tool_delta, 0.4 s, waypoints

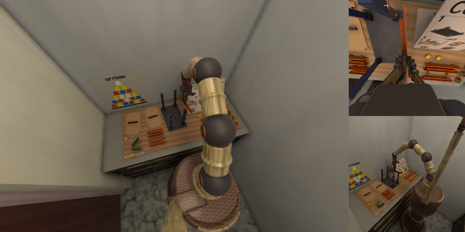R 101 834 677, 4 99 -11, 91 1 41, 2. Base. Camera 1054, 0 85 53, 100 0 0

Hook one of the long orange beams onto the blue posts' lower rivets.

R508481535501501504498 B500500500
